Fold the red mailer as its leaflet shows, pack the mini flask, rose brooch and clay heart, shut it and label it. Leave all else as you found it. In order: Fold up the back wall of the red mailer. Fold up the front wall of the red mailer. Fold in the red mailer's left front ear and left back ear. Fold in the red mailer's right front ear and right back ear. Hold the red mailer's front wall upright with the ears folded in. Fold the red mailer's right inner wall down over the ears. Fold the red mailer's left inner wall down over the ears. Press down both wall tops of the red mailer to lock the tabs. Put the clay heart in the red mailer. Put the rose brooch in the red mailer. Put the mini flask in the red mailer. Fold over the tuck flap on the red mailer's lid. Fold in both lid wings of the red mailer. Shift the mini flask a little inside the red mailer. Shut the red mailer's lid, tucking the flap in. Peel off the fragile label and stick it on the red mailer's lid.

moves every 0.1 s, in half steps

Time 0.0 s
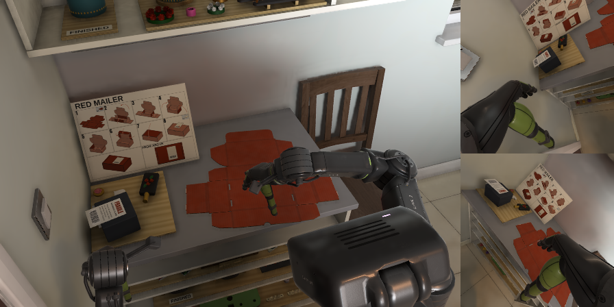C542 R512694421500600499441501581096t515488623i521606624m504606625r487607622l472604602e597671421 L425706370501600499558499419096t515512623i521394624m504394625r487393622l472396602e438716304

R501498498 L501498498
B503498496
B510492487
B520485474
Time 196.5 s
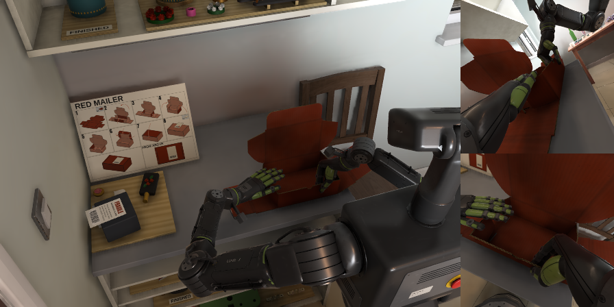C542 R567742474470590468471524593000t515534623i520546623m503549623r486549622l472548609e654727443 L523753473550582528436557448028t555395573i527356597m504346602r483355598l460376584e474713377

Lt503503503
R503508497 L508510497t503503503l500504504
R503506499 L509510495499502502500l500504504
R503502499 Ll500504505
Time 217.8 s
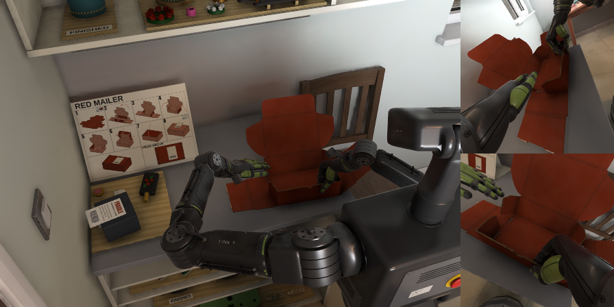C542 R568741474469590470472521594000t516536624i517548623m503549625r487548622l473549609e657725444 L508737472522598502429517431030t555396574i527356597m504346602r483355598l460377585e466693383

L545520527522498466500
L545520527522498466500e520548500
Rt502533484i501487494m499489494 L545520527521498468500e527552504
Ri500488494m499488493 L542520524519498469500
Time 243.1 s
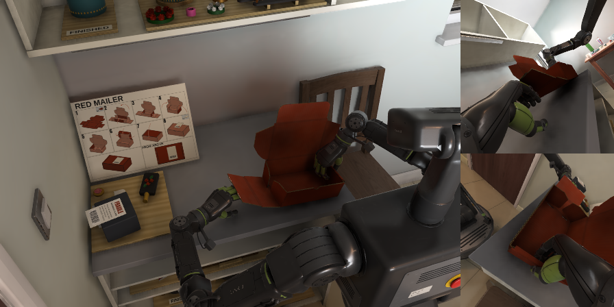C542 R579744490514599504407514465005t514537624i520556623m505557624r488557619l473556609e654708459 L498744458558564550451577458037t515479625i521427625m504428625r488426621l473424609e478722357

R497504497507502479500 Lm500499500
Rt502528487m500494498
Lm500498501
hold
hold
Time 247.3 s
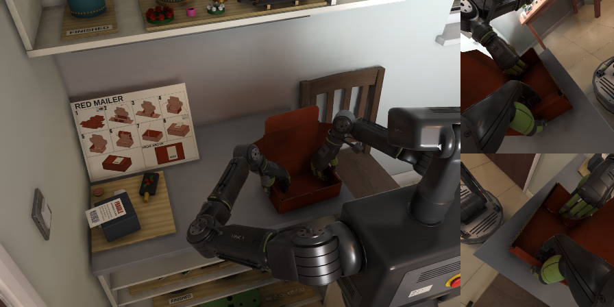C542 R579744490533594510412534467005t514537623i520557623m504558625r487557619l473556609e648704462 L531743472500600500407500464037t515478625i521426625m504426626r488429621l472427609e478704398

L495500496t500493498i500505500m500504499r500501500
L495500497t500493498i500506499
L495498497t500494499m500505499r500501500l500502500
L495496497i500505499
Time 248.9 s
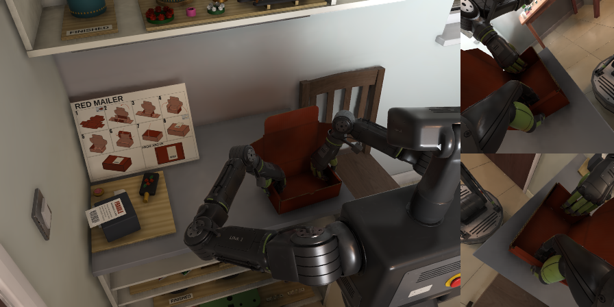C542 R578744490533594510412534467005t514537623i520557623m504558625r487558619l473556609e647704462 L528743471500600500407500464015t515466623i521436625m504435625r488433621l472436609e477704396

Lt501484495i500512497m500507498
Lt502483494i500512496m501508497
Lt502482494i499513496r500501500l501501500
Lt502480492i499513495m500508497l501502500
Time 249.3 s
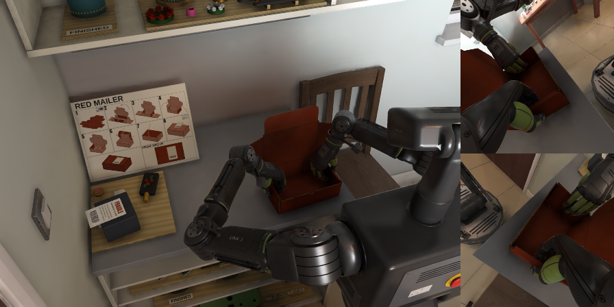C542 R578744490533594510412534467005t514537623i520557623m504558625r487558619l473556609e647704462 L528743471500600500407500464013t516465623i521437625m504437625r488434621l472438609e477704396

hold
Lt502479492i499513496m500508498r500502500l500501500
Lt502478492i500513496
Lt502478491i500513496
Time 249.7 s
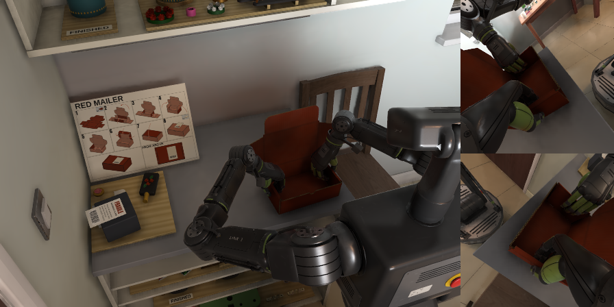C542 R579744490533594510412534467005t514537623i520557623m504558625r487558619l473556609e648704462 L528743471500600500407500464007t515463623i521441624m504440624r488436621l473439609e477704396

Lt503476490i500513495m500507497r500502500l500501500
Lt503476489i499514495m500508497l500502500
Lt503476489i499514494r500502500
R500502500 L504496502t503475488i499515494r500502500l500502500
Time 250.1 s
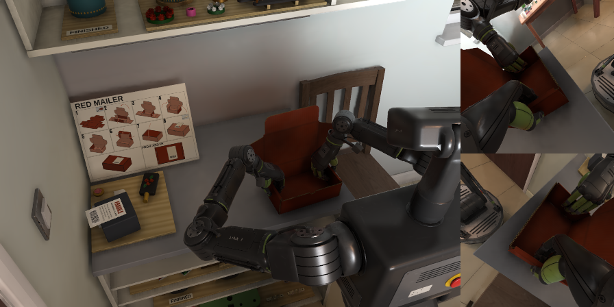C542 R579744491533594510412534467005t514537623i520557623m504558624r487558619l473556609e648704462 L527743471500600500407500464004t516461623i521442624m504442624r488438621l472441610e477704396

R488502512501502498500 L494496513498502504500t503473487m501508497r500502500l500503499
R473502525501504498500t506529486i500487495 L483498527496504509500t503472486i499516493r500503499
R464502534502504496500 L477498536497504512500i498517493m501509496l501502499
R464502536502504496500 L477500536497504512500
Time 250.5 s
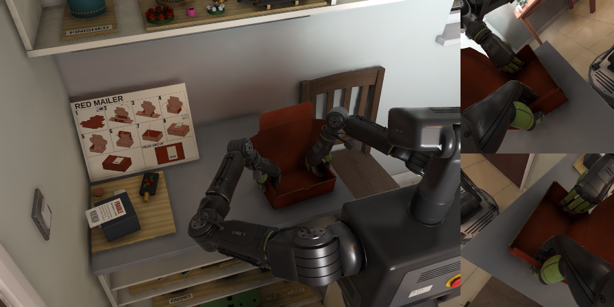C542 R573744497533594510411535470006t514537624i521556623m504558624r487558619l473556609e641702463 L523743477493600498406493467004t516462623i521443624m504443624r488441620l473443609e479702401

R463500533501504498500i500489496 L477500536497504512500t503471486i498516493m500507497r500501500l500501500
R464500530501506498500 L477500536497504512500
R476500520 L477502536498506510500
Ri499491496 L480502533498506510500
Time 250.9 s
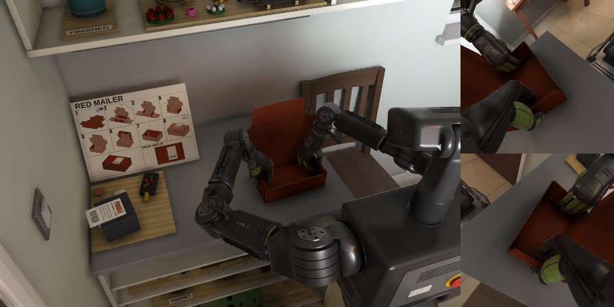C542 R568744503533594508410534472005t514537624i522556624m504558625r487558619l472556609e632698464 L517743484487599496406486470004t516462623i520444624m504443624r488442620l473444609e483698409

L488502521
L497502505498500504500
R500500496
hold
Rt504524490i499491497m500494497 Lt502475489i500512495m500505498r500501500
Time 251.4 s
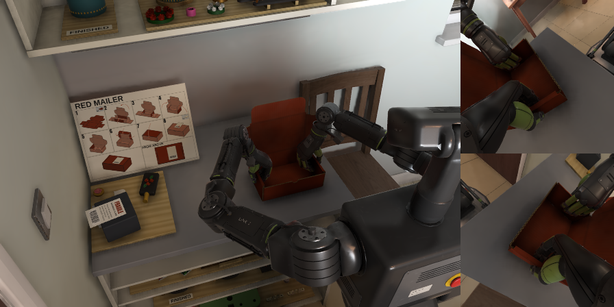C542 R567744503533594509410534472005t515537623i521557623m504558625r487558619l472556609e632698464 L516743486484599495406483471004t515462623i520444624m504443624r488442620l473444609e485696412

Rt501509497i500496499m500498499 Lt501490496i500505498m500502499
Rt500499500i500501500m500501500r500501500l500501500 Lt500501500i500499500m500499500r500499500l500499500
Rt500497500i500503500m500503500r500503500l500503500 Lt500503500i499497500m500497500r500496500l500497500
Rt500496499i500505500m500505500r500506500l500506500 Lt500504500i500495500m500495500r500494500l500494500
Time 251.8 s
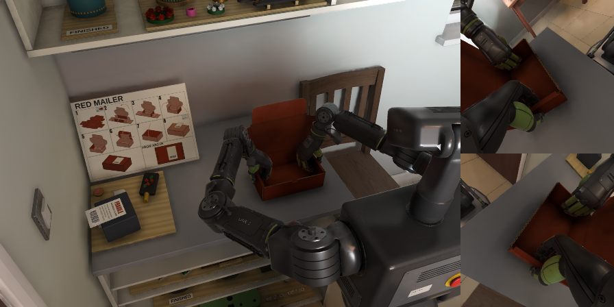C542 R567744503534594509410535472009t515534624i521558624m504559624r487559619l473557609e631698464 L516744486484599495406483471008t515465624i520442624m504441624r488441620l473443609e485697412

Rt500490500i500512501m500510501r500508501l500510501 Lt500511500i500488501m500489501r500491501l500490500
Rt500490501i500513502m500508501r500507502l500509501 L501498498t500511500i500489501m500491501l500491501
Rt500493501i500506501r500505502l500510500 Lt500508501i500494501r500495501l500491500
Ri500500501r501503501l500506500 Lt500503501
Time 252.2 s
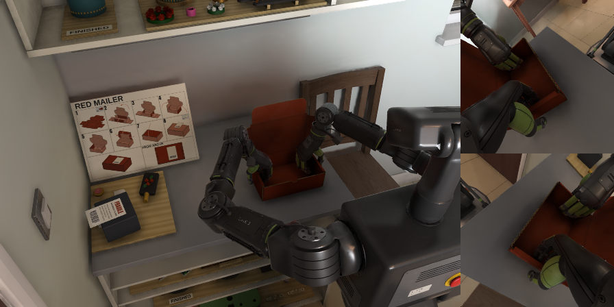C542 R567744503534593509411535473030t515525624i521571625m504569625r487567621l472568609e631698464 L515744486483598495406483471029t515475624i520431625m504431625r488432621l473432609e485697412

hold
Lt500499500
Rr500501501
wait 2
R501496498 L501494498
R504478500497500512500 L499474497503500495500e492488498
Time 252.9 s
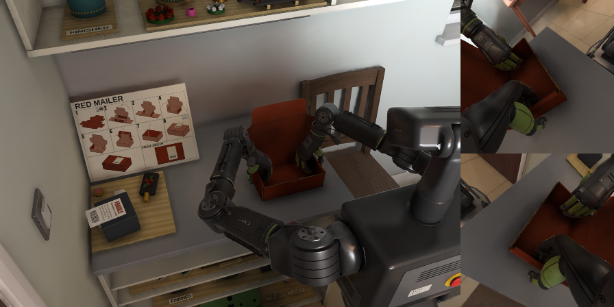C542 R567744503534593509411535473029t515524624i521569626m504569625r488569622l472571609e631698464 L515744486483598495406483471029t515475624i520431625m504431625r488431621l473429609e485697412

R506454501494500523500 L499448497506500487500e486482496
R510440502492500532500 L497434497506500483500e486482496
R511436501493500534500 L495430496507500481500
R515438500492504536500 L491432491510494474500
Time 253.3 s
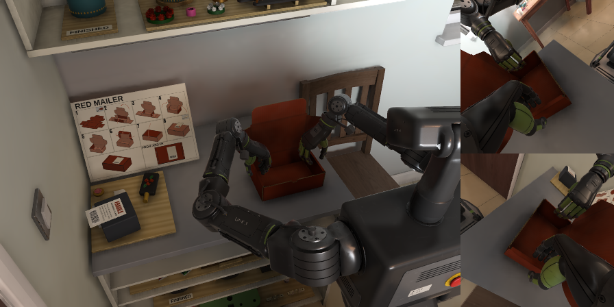C542 R568733503513599504405514471029t515524624i521569626m504569625r488569622l472571609e639698464 L515731486495600499405495470029t515475624i520431625m504431625r488431621l473429609e482693410

R518440499491508540500 L483434484514484465500
R521448497491512540500 L479446479518478462500
R528456493493518539500 L477456478518476462500
R530462492494522537500 L472476479517474464500
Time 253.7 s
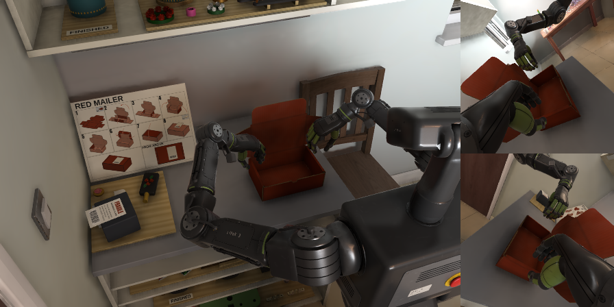C542 R571721503483599498403483481029t515524624i521569626m504569625r488569622l472571609e651704461 L511719483522597512413525458029t515475624i520431625m504431625r488431621l473429609e474697398

R533470495494524537500e561536469 L467496480518470466500
R536490499496526533500e560540461 L463530485513470477500
R538516504496528529500e555546453 L460560491508472488500
R537544510497526521500 L463570494505474494500
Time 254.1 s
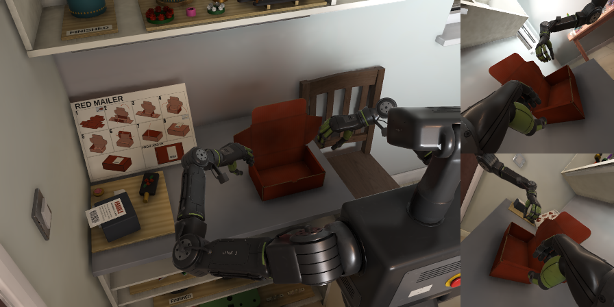C542 R578719503459591501409459501029t515524624i521569626m504569625r488569622l472571609e665713452 L504725481534590528430545444029t515475624i520431625m504431625r488431621l473429609e471705382

R534560513499524511500 L469562495504480495500
R529562513500522504500 L484538497501488498500
R524552511501518503500 L496510498
R515532505501510503500
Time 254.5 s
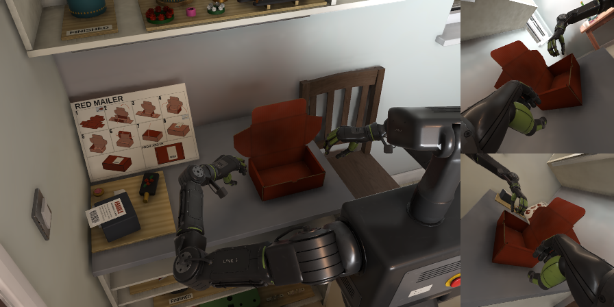C542 R584732506454588508413453516029t515524624i521569626m504569625r488569622l472571609e671720443 L499733480533588533438547437029t515475624i520431625m504431625r488431621l473429609e471708377

hold
L501498498
R501498498
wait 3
R499498497
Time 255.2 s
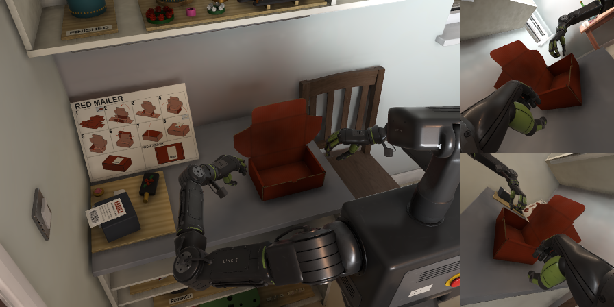C542 R585733506454588509413453517029t515524624i521569626m504569625r488569622l472571609e671721442 L499733480533589533437547437029t515475624i520431625m504431625r488431621l473429609e471708377

hold
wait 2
Lt503499500i501497501m500500501
Lt526487498i502481501m500488504r499495501l500499500
Lt546467486i504451492m500464503r498476502l497491500
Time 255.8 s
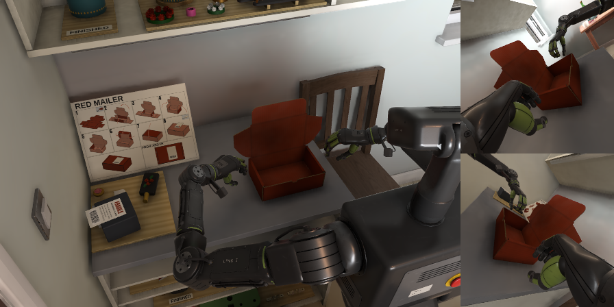C542 R584733506454588509413453517029t515524624i521569626m504569625r488569622l472571609e671721442 L499733480533589533437547437031t522473625i521426626m504428626r488430622l473429609e471708378

Lt548449470i504440481m500435490r497456498l492473495
Lt524440457i504449474m501437481r496443485l489459485
Lt496449461i502474482m501459480r497453480l491460478
Lt487469475i501490491m501483488
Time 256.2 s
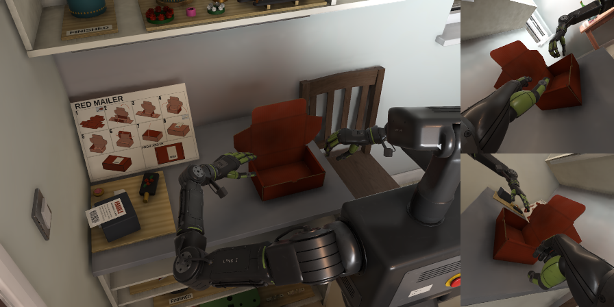C542 R584733506454588509413453517029t515524624i521569626m504569625r488569622l472571609e671721442 L499733480533588533437547437039t570418590i526365606m504362616r484379616l464395601e471708378

Lt493488489i501494493m500490490r499487490
Lt495496498m500492492r500492492l499496496
Rt503502501i500504500 Lt497498500
Rt526514498i501522500m500511503r500504500l500501500 Lr500497496
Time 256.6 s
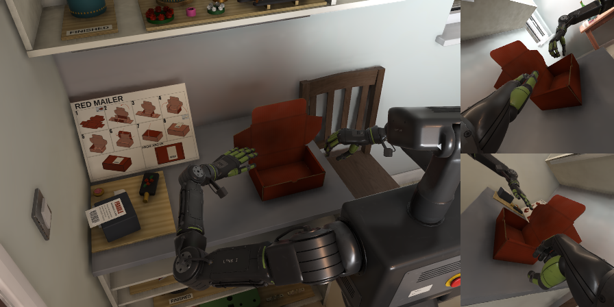C542 R584733506454588509413453517029t515524624i521569626m504569625r488569622l472571609e671721442 L499733480533588533437547437029t558397574i527357597m504348603r483357600l460377586e471708378

Rt546533487i502543494m500536503r498522502l497508500 Ll500500499
Rt548551470i504561479m500565491r496551494l492526495 Lt500501500l500499499
Rt525559458i504554471m500563481r495564480l490539486 Ll500500499
Rt498551460i503529480m500542480r497546480l491540478 Lt499500500
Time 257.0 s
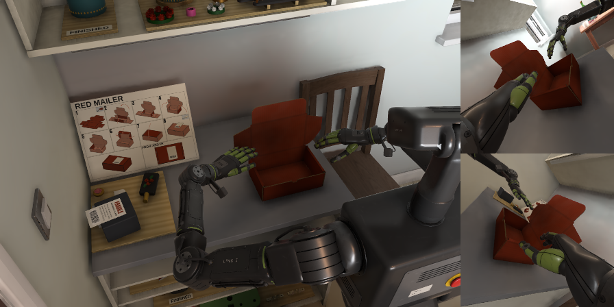C542 R584733506454588509413453517043t570572599i525631609m504629621r484617618l465596605e671721442 L499733480533589533437547437030t556396574i527357597m504347602r483355598l460376584e471708378

Ri501511489r499522485
Rt490513490i501504496m500510491r500509491
Rt493504499m501508492r500507493l499505495
R491502496 L513502501
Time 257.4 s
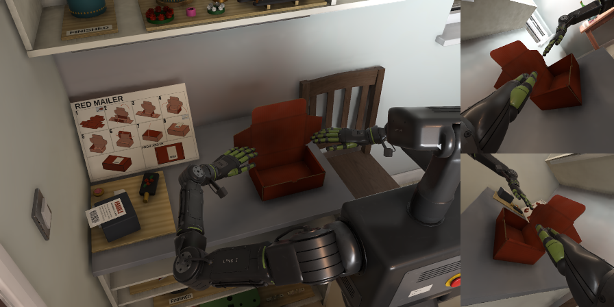C542 R584733506454588509413453517029t559603574i527644597m504651605r483642600l460622587e671721442 L499733480533589533437547437029t555396574i527357597m504347602r483355597l460377585e471708378

R470514488t497501500i500500499 L533514509e507508510
R451524482i500501498m500501499l500501499 L554524516e513514515
R441530480500502500500i500500499l500499500 L563528520502500501500e518520519
R438534478 L568532520503502499500e523524522
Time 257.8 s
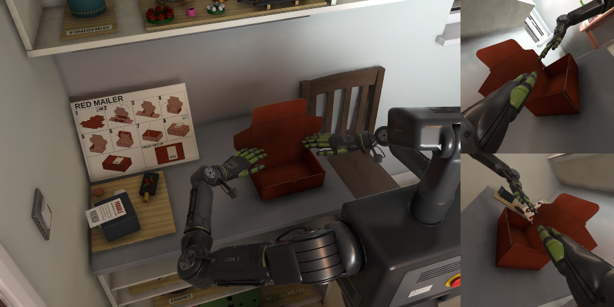C542 R575739503454588509413453518030t555604574i527644596m505654602r483645598l460623585e666724442 L509738484533588533437547438029t555396574i527357597m504347602r483355597l460377585e474711380

R439536479i500499501 L565536517
R452538485l500501499 L553540513
R472542489 L533544509
R488540492 L518540504
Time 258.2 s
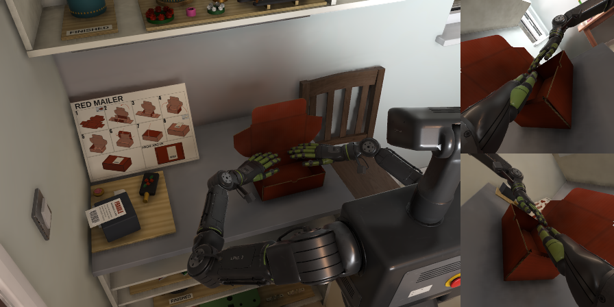C542 R564748500454588509413453518029t555604574i527643597m505654602r483645598l460623585e659728440 L520748487534588533437547438029t555396574i527357597m504347602r483355597l460377585e479717384

R497530497 L508530502
R501524498 L503526499t501500500
R503532499 L501534498
R503536499 L501538498t500500501
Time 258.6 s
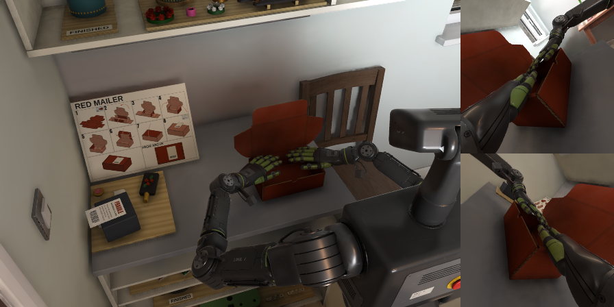C542 R563750499453588509414452518029t555604574i527643597m505654602r483645598l460623585e657729440 L521750487534588534438548438029t556396574i527357597m504347602r483355597l460377585e481718385

Lt500500501
hold
Rt502499501 Lt501501501
hold
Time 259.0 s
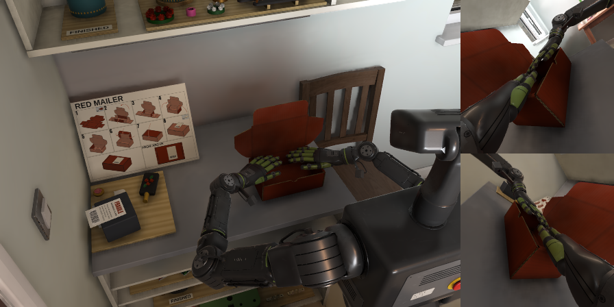C542 R564750499454588509414453519029t555604574i527643597m505654602r483645598l460623585e657729440 L521750487534588533437547438029t555396574i527357597m504347602r483355597l460377585e481718385

R502520501 L498520499
R505496503t501499501 L495492497t500501501
R514466504499504502500t501499501 L484460492500498500500
R522436504495514502500 L464428483496492505500
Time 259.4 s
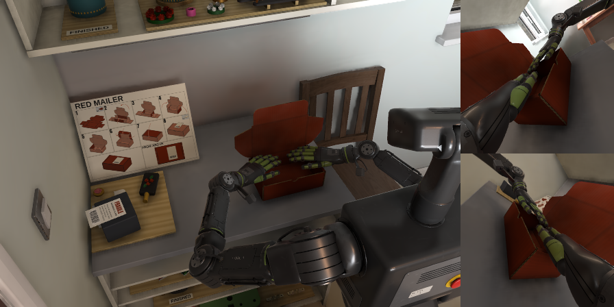C542 R565748500455589508413454520030t557603575i527643597m505654602r483645598l460623585e659728440 L519748487533589531437545437030t556397575i527357597m504347602r483355597l460377585e478716384

R533422500488524503500t499501500 L447414471491488509500e449438477
R537428495481532502500 L438418463486484511500t500499499
R539438496478536501500t500500499 L431426464482482511500
R539442501476538500500t498501500 L428430465479482512500
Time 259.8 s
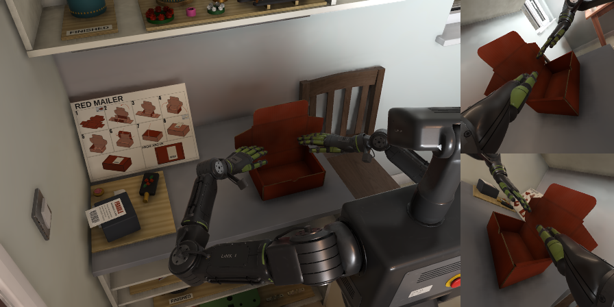C542 R572733500456590507421458544030t557603575i527643597m505654602r483645598l460623585e666725440 L505731480522594525442533426029t556396574i527357597m504347602r483355597l460377585e468702378

R540442503476538500500t498501500 L427430467481482513500
R537442502476538500500t499501500 L430430466481482513500t501500500
R539442501476538500500 L428430465481482513500
R540442499476538500500 L428430465481482513500
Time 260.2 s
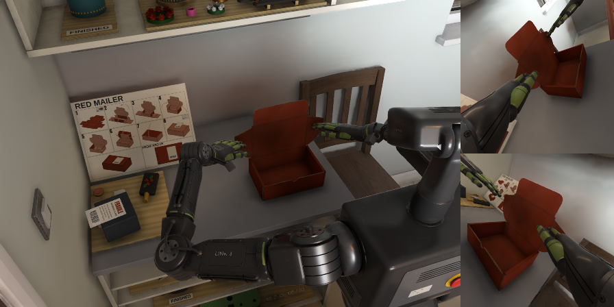C542 R581720501458591502438469572030t556604574i527643597m505654602r483645598l460623585e669723442 L488716472509599513451516414030t557396574i527357597m504347602r483355597l460377585e462690374

R540442499476536500500 L434436467481484513500
R539444501476536500500 L445446472484486510500t498500500
R537446502478536501500t499500500 L463462481488490508500
R535450501478534501500 L483480490t499500500
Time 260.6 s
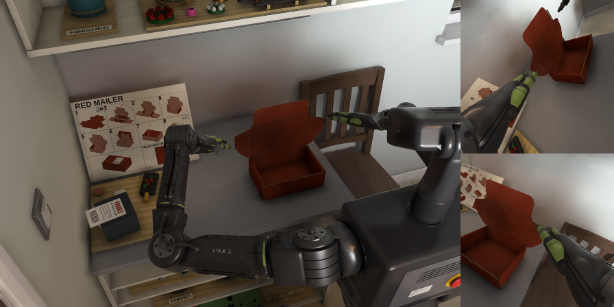C542 R589708501457590498461484591030t556604574i527643597m505654602r483645598l460623585e669718447 L475704466501600501460501409030t558397574i527357597m504347602r483355597l460377585e461683375

R527462499483524499500 Lt498499500
R514480498494512499500
Lt498499500
Lt501500500
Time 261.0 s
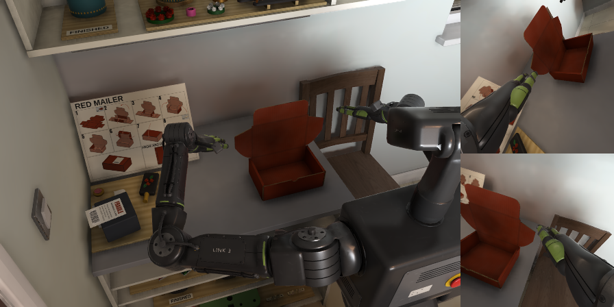C542 R593703501457590496473491596030t555604574i527643597m505654602r483645598l460623585e668715450 L475704466500600500460501408029t555396574i527357597m504347602r483355597l460377585e461683375

R501498498500498500500 Lt501500500
hold
Lt499500500
Lt501501500 B501503497
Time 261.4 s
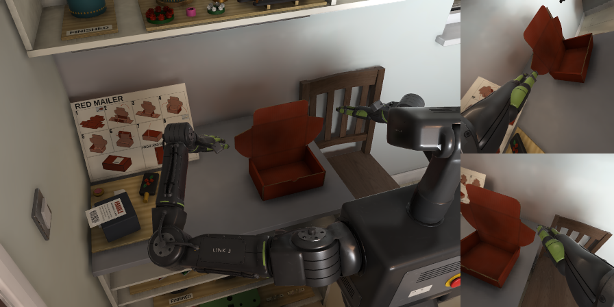C542 R593703501457590496472491596030t555604574i527643597m505654602r483645598l460623585e668715450 L475704466500600500460501409029t556396574i527357597m504347602r483355597l460377585e461683375

Lt499500500 B504513488
B510527476
B515540465
B517547460
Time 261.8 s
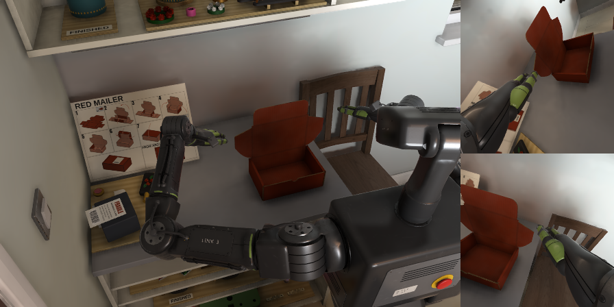C542 R593703501457590498477491597030t555604574i527643597m505654602r483645598l460623585e662715446 L473703472500600501455500411029t556396574i527357597m504347602r483355597l460377585e451683384

B517547459
B514541464
B510529474
B505513487
